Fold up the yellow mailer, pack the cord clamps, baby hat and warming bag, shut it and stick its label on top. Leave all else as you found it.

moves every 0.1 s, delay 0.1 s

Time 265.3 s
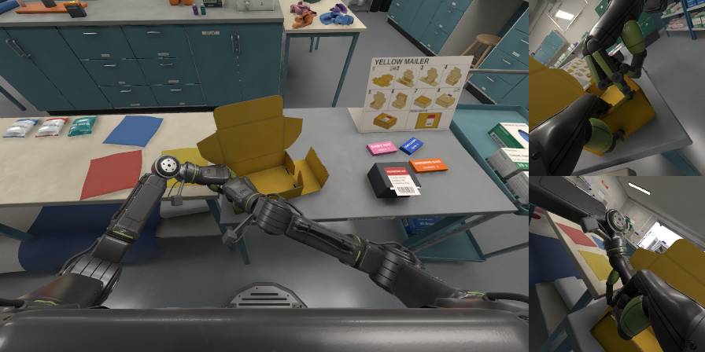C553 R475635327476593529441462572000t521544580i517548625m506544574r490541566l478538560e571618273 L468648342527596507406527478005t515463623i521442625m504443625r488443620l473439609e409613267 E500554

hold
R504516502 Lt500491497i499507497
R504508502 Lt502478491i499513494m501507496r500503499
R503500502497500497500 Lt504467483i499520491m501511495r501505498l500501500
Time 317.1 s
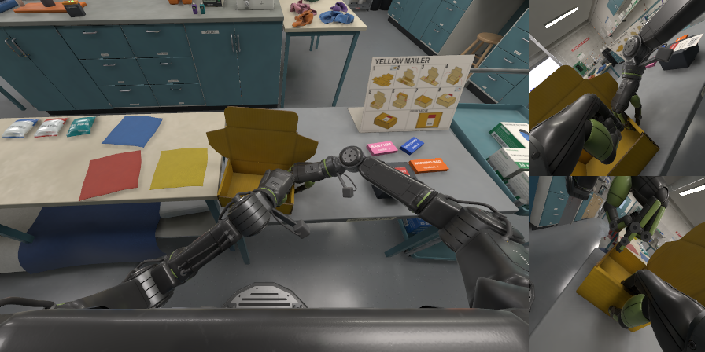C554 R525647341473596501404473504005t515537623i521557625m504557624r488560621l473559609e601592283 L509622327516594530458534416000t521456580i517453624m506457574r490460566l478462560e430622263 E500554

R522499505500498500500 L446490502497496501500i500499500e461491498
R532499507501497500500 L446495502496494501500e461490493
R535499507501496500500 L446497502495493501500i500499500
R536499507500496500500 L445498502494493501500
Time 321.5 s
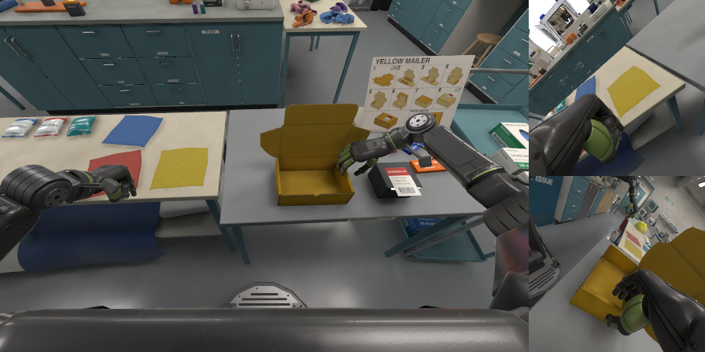C554 R574630350486599500401486503037t515521625i521573625m504573625r488573622l472575609e616575280 L404621324500600500501500400000t521456580i517452624m506457574r490460566l478462560e373582230 E500554

R514494491498518498500t500494500i500505500m500505500r500506500l500505500
R514496491498519498500t500499500i500501500m500501500r500501500l500501500
R514495491499519498500t500494500i500506500m500506500r500506500l500506500 L500499499
R514495490499519498500t500499500i500501500m500501500r500501500l500502500
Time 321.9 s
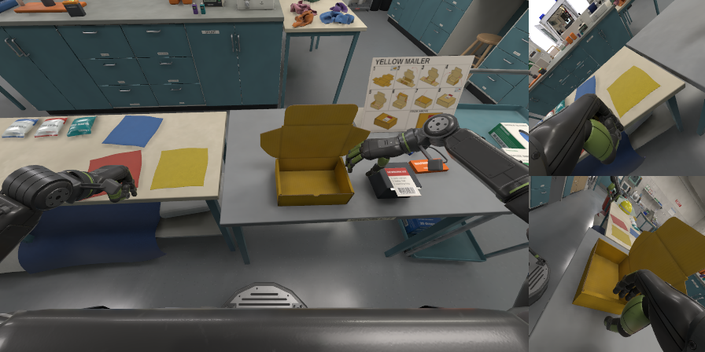C554 R580627347491600501405491530045t515517625i521577625m504577625r488578622l472580609e623571269 L404621324500600500501500400000t521456580i517452624m506457574r490460566l478462560e373582230 E500554

R514495490499519498500t500493500i500507500m500507500r500507500l500506500
R514495491499518498500t500499500i500501500m500501500r500501500l500503500
R514496491498518499500t500493500i500507500m500507500r500507500l501504500
R514496491498519499500t500499500i500501500m500501500r500501500l500503500
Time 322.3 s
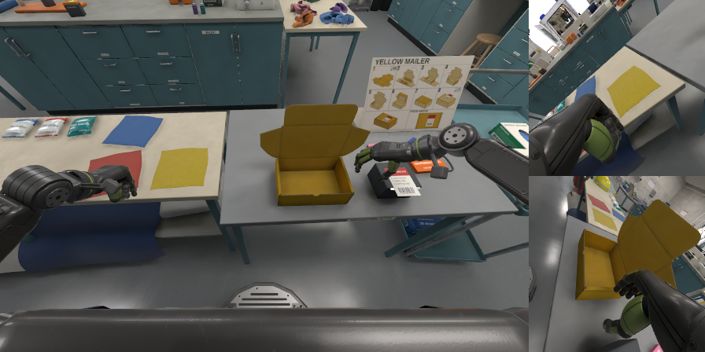C554 R586625344495600502417495555055t515512625i521582626m504582625r488582622l472586610e628566260 L404621324500600500501500400000t521456580i517452624m506457574r490460566l478462560e373582230 E500554

R514496491499519498500t500492500i500507500m500507500r500507500l500503500
R514495491499518498500t500498500i500501500m500501500r500501500l500503499
R514495491499518498500t500492500i500507500m500507500r500507500l500505498
R514495491498518498500
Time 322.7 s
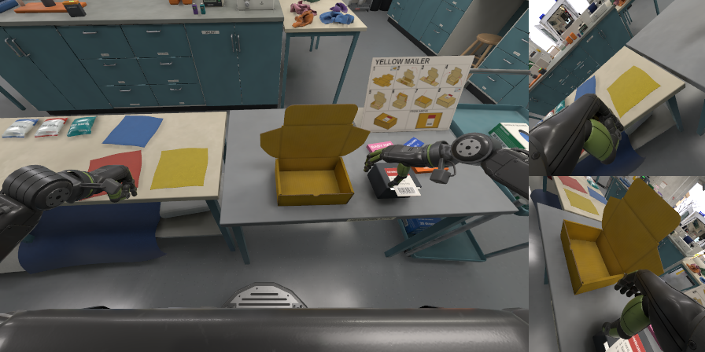C554 R592624340498600501435498576066t515507625i521587626m504587625r488588622l473589609e631559252 L404621324500600500501500400000t521456580i517452624m506457574r490460566l478462560e373582230 E500554

R510496493499514498500
hold
Rl499503499
hold
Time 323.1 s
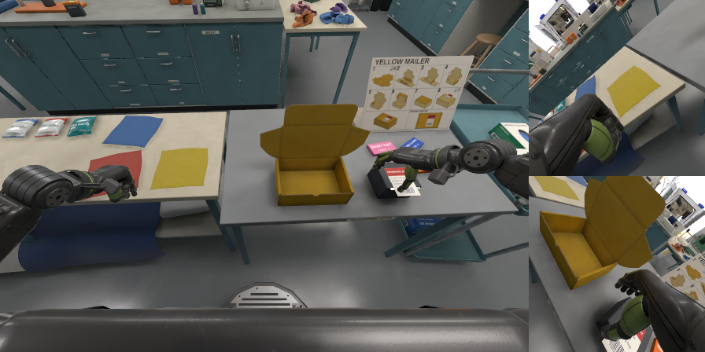C554 R596623338500600500448500586076t515501625i521592626m504592625r488593622l473592608e632557250 L404621324500600500501500400000t521456580i517452624m506457574r490460566l478462560e373582230 E500554

hold
hold
hold
R501499499
hold
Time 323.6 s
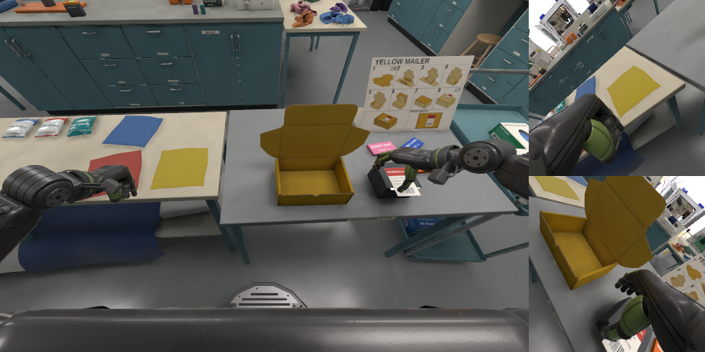C554 R596623338500600500448500585076t515501625i521592626m504592625r488593622l472594607e632557250 L404621324500600500501500400000t521456580i517452624m506457574r490460566l478462560e373582230 E500554

R501499499
hold
hold
B500499500
B502494501
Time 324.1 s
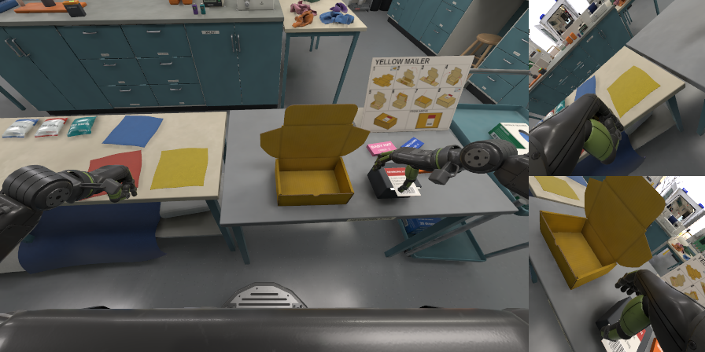C554 R596623338500600500448500585076t515501625i521592626m504592625r488593622l472594607e632557250 L404621324500600500501500400000t521456580i517452624m506457574r490460566l478462560e373582230 E500554

B505484502
B509472503
B513461504
B516453506
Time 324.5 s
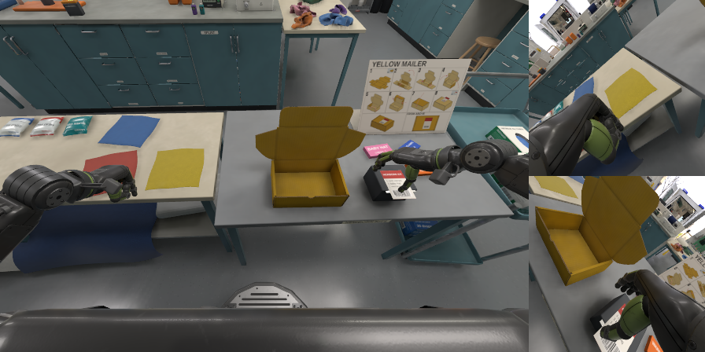C553 R598622338501600500448500585076t515501625i521592626m504592625r488593622l472594607e634557250 L405621324501600500501500400000t521456580i517452624m506457574r490460566l478462560e375582231 E500554

B518446507
B519442507
B519440507
B519440507
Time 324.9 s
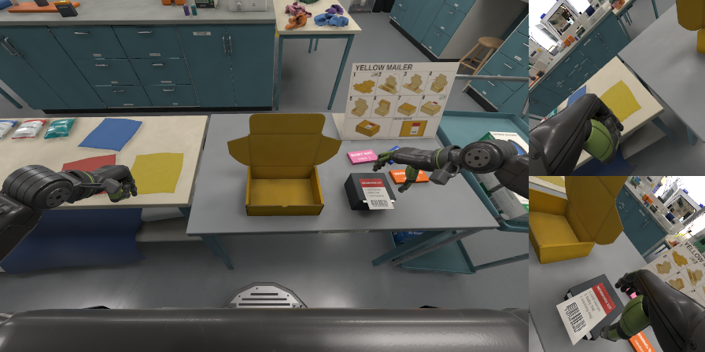C554 R596623338500600500448500585076t515501625i521592626m504592625r488593622l472594607e632557249 L404621324500600500500500400000t521456580i517452624m506457574r490460566l478462560e373582230 E500554

B519442507
B518446506
B516453506
B513461505
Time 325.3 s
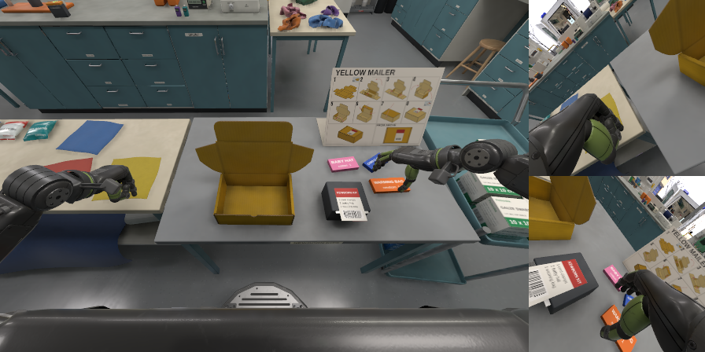C554 R596623338500600500448500585076t515501625i521592626m504592625r488593622l472594607e631557249 L404621324500600500501500400000t521456580i517452624m506457574r490460566l478462560e372582230 E500554

B510470504
R496497498500500500500 B506480502
hold
hold
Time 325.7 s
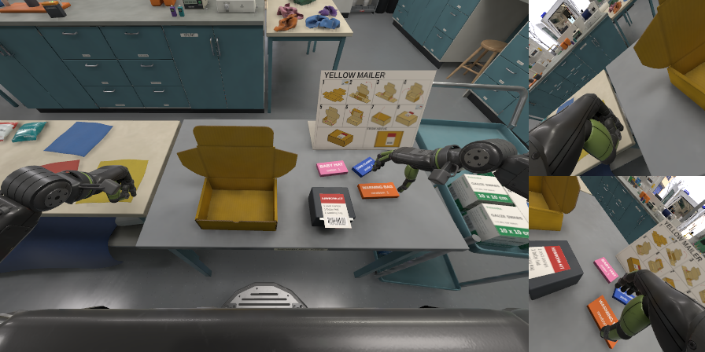C554 R595623338500600500448500585076t515501625i521592626m504592625r488593622l472594607e630557249 L403621323500600500501500400000t521456580i517452624m506457574r490460566l478462560e371582229 E500554

hold
R499498499
hold
hold
